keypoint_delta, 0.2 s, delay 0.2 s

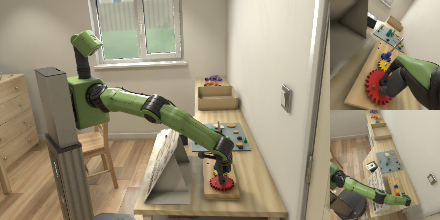R 196 671 1025, 1 100 0, 27 0 96, 17, tips 15 26 124, 15 71 125, 6 45 70, -10 42 61. Base. Camera 737, -2 32 95, 100 6 0

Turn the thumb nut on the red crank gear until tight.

R500500500505500514497500486t484510500i516490499m500500499r500500499 B500500500
